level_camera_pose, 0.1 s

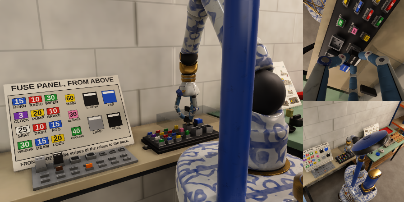R 150 288 962, 0 100 0, -47 1 88, 25, tips 0 -18 146, 19 11 147, -19 10 147. Base. Camera 376, -1 22 97, 100 3 0
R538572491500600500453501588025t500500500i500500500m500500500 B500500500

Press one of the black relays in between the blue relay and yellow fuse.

R538574491500600500453500588010t500506498i483495493m517495493
